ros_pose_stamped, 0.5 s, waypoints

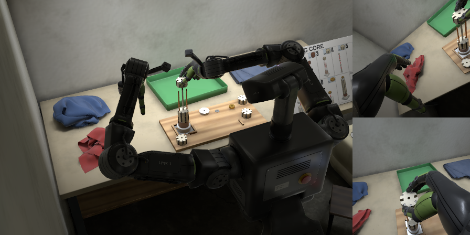R 518 127 278, 39 52 -76, 84 -53 7, 35, tips 15 22 124, 24 69 125, 6 75 126, -10 43 56, -22 42 51. L 378 354 327, 0 0 -100, -100 0 0, 96, tips 15 12 123, 21 -106 124, 4 -106 125, -13 -107 122, -28 -104 102. Base. Camera -787 631 1180, 74 -27 -62, -37 -93 -4
right_pose: {position: {x: 0.5181, y: 0.1271, z: 0.2781}, orientation: {x: -0.815, y: -0.463, z: -0.320, w: 0.138}}
right_gripper: {position: 0.0348}
right_thumb: {thumb_x: 0.0149, thumb_y: 0.0221, thumb_z: 0.1240}
right_index: {index_x: 0.0241, index_y: 0.0690, index_z: 0.1250}
right_middle: {middle_x: 0.0056, middle_y: 0.0750, middle_z: 0.1261}
right_ring: {ring_x: -0.0105, ring_y: 0.0430, ring_z: 0.0558}
right_little: {little_x: -0.0220, little_y: 0.0415, little_z: 0.0508}
left_pose: {position: {x: 0.3776, y: 0.3541, z: 0.3273}, orientation: {x: 0.707, y: -0.707, z: 0.000, w: 0.001}}
left_gripper: {position: 0.0960}
left_thumb: {thumb_x: 0.0150, thumb_y: 0.0120, thumb_z: 0.1231}
left_index: {index_x: 0.0211, index_y: -0.1056, index_z: 0.1242}
left_middle: {middle_x: 0.0040, middle_y: -0.1062, middle_z: 0.1253}
left_ring: {ring_x: -0.0126, ring_y: -0.1069, ring_z: 0.1215}
left_little: {little_x: -0.0282, little_y: -0.1043, little_z: 0.1022}
base: {forward: 0.0000, left: 0.0000, turn_left: 0.000}

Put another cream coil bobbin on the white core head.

right_pose: {position: {x: 0.5181, y: 0.1267, z: 0.2192}, orientation: {x: -0.815, y: -0.462, z: -0.320, w: 0.138}}
right_gripper: {position: 0.0199}
right_thumb: {thumb_x: 0.0167, thumb_y: 0.0542, thumb_z: 0.1130}
right_index: {index_x: 0.0219, index_y: 0.0565, index_z: 0.1210}
right_middle: {middle_x: 0.0056, middle_y: 0.0525, middle_z: 0.1176}
right_ring: {ring_x: -0.0107, ring_y: 0.0432, ring_z: 0.0554}
right_little: {little_x: -0.0213, little_y: 0.0407, little_z: 0.0513}
left_pose: {position: {x: 0.3774, y: 0.3542, z: 0.3273}, orientation: {x: 0.708, y: -0.707, z: 0.000, w: 0.001}}
base: {forward: 0.0000, left: 0.0001, turn_left: 0.000}
